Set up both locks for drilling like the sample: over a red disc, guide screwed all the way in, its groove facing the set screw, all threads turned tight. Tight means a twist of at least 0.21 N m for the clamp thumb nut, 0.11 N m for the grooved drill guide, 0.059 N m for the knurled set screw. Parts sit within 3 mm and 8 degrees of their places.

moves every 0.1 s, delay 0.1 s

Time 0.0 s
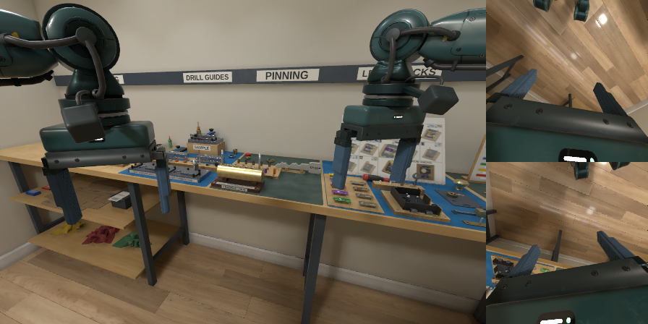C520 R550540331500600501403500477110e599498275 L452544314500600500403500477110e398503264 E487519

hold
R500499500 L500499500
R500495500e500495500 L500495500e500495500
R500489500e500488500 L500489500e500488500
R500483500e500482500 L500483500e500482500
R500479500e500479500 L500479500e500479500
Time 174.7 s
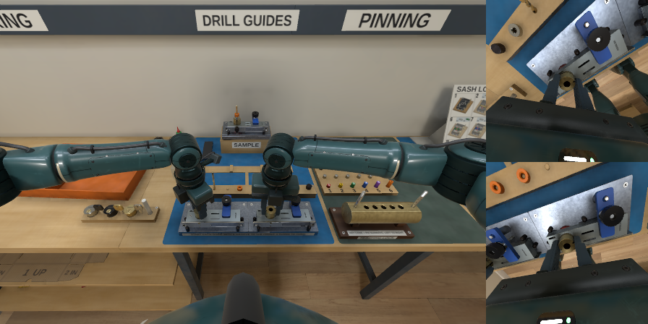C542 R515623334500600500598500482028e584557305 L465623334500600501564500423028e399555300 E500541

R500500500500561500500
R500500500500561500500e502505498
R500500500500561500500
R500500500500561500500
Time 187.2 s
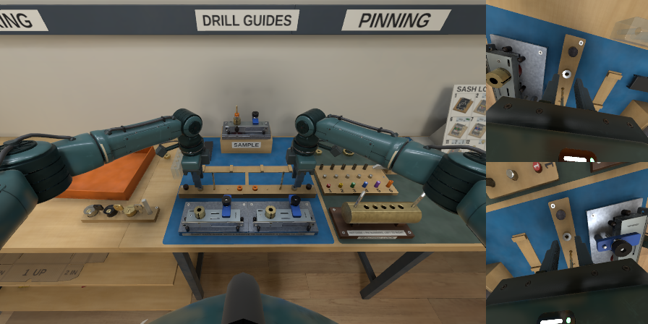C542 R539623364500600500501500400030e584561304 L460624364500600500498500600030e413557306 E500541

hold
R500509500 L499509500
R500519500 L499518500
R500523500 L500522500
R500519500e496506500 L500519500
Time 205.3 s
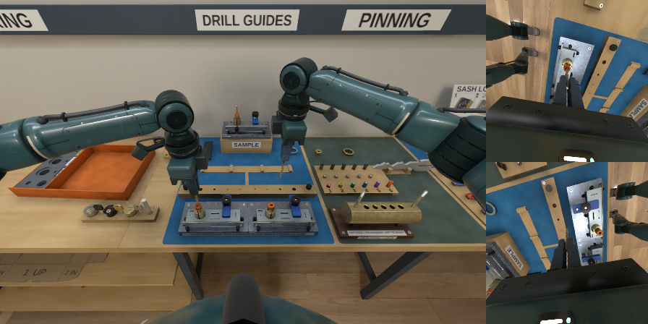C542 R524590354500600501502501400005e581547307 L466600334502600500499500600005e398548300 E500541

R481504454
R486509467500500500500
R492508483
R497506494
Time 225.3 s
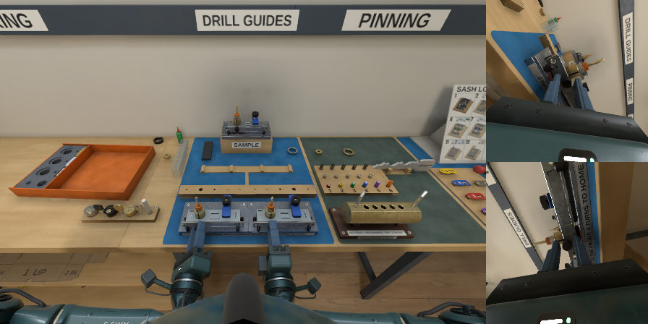C542 R516626327499500600509600500026e588607262 L465627326500500600550413500026e396600264 E500541

R499500500500500438500 L500500499500500438500
R500499500500500438500e499492515 L500500500500500438500e500504491
R500500500500499439500 L500500500500500439500
R500500501501499438500 L500500500500500438500
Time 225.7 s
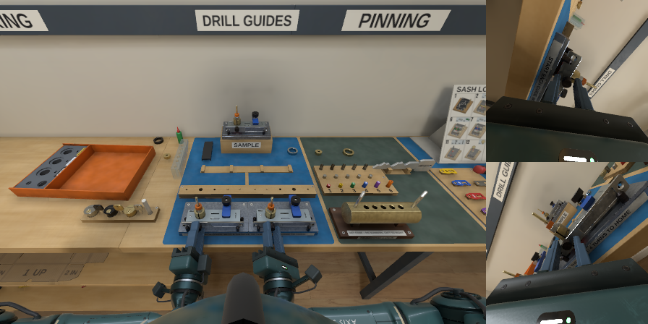C542 R516626326499500600583556500026e588605267 L465627326499499600465407499026e396602260 E500541

R501500500501500438500e498493515 L500500500500500438500e500504491
R500499500501500438500 L500499500500500438500
R500500500500500439500 L500500500500501439500
R500500500500500439500e496491517 L500500500500501439500e500503491
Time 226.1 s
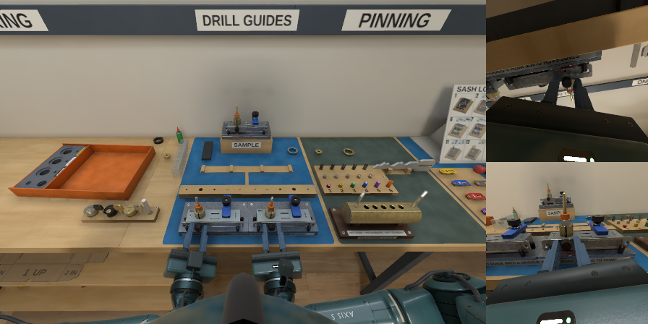C542 R516626326499500600596471501026e587601273 L465627326499500600405469499026e396604255 E500541

R499500500500499438500 L500500500500500438500
R499500501500499438500 L500500500500500438500e501503493
R500500500500500447482 L500500500500500446482
R500500500500500488500 L499500500500500488500
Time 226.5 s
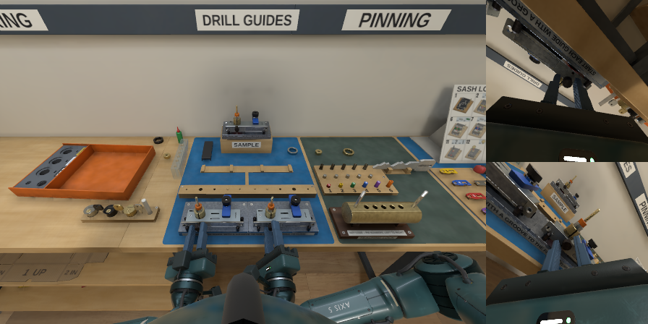C542 R516626326499500600538408501026e585597280 L465627326500500600415553500026e396605251 E500541

R500500500500500533500e503505492 L500500500500500533500e499497505
R500499500500500557500 L500500500500500557500
R501499500500501562500 L500500500500500562500e499496511
R501500500499501561500 L500500500500500562500
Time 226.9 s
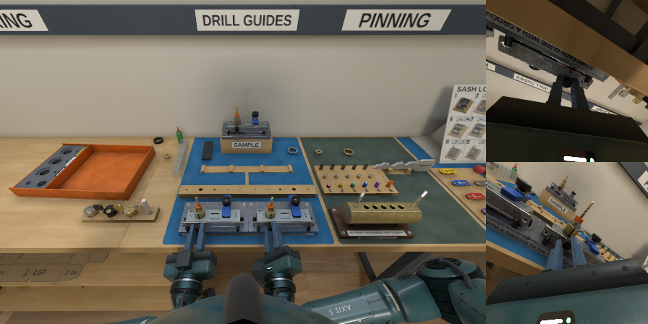C542 R516626326499500600575433501016e586599278 L465627326499500600401512499017e396605252 E500541

R501500500500501561500e504508486 L500500500500500561500
R501500500500501562500 L500500500500500562500
R501500500499501562500 L499500500500500562500e499494511
R501500500499501562500 L499500500501500562500
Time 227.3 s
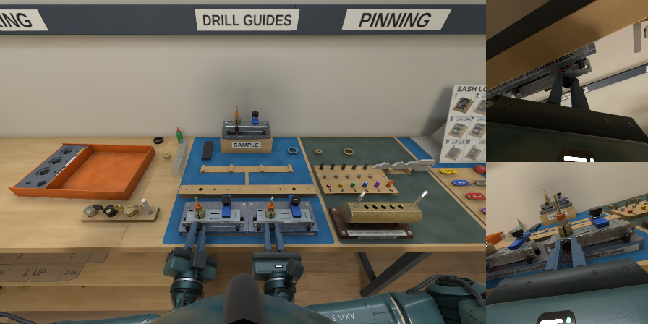C542 R516626326499500600599515501016e587602272 L465627326499500600428431500017e396603256 E500541

R501500500500501561500e501506487 L499500500501500562500e499494512
R501500500500501561500 L499500500500500562500
R501500500499501562500 L499500500500500562500
R501500500499501562500e500506488 L499499500501500561500e500495512
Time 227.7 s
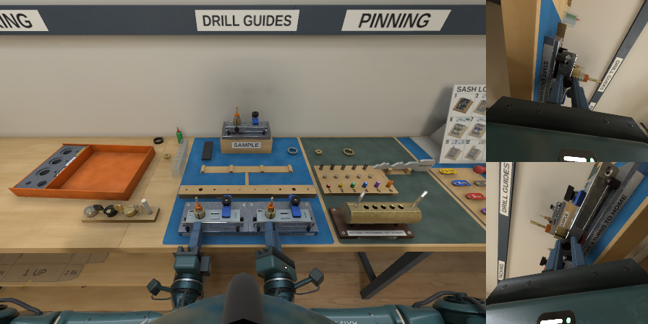C542 R516626326498500600550586501016e588605266 L465627326500500600509400500017e396601261 E500541

R501500500499501561500 L499499500501500561500
R501500500499501561500 L499499500501500561500e501494513
R501500500499501562500 L499499500501500562500
R501500500499501562500e499504489 L499499500501500562500e502494513
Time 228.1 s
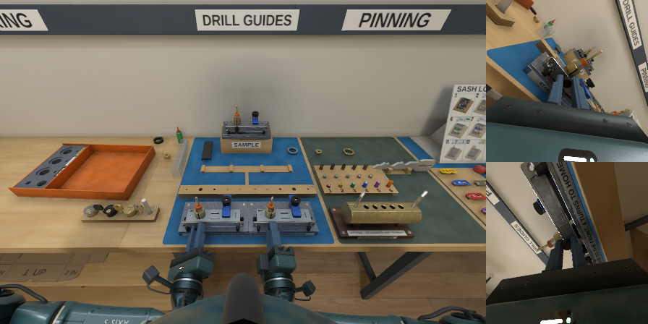C542 R516626326498500600465594500016e588607260 L465627326500500600582443500017e396599266 E500541

R501500500499501562500 L500499499501500562500
R501500500499501562500 L500499499501500562500e503493514
R501500500499501562500 L500499499501500562500
R501500500499501562500e498503491 L500499499501500562500
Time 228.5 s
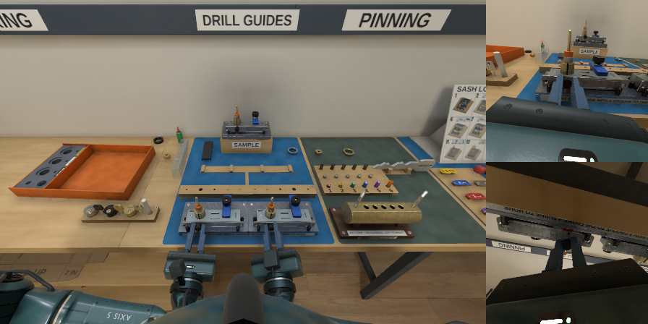C542 R516626326499500600405532499016e588609255 L465627326500500600596529500017e397597271 E500541

R501500500499501561500 L500499499501500561500
R501500500499501561500 L500499499500500561500e505491516
R501500500500501558500 L500499499500500558500
R501500500500501537500 L500499499501500537500
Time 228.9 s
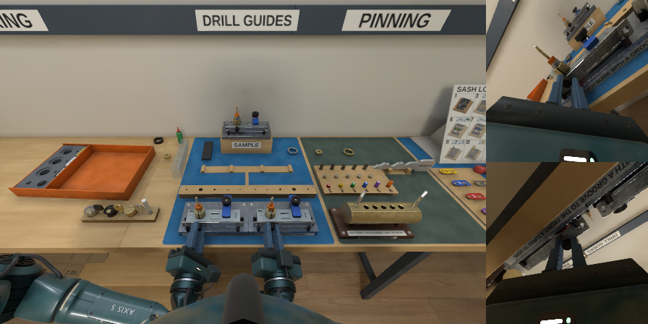C542 R516626327498500600415447499016e587611251 L465627326499500600539592500017e399594277 E500541

R501500500500501515500
L500500499500500502500
hold
hold
L501500499500500477510
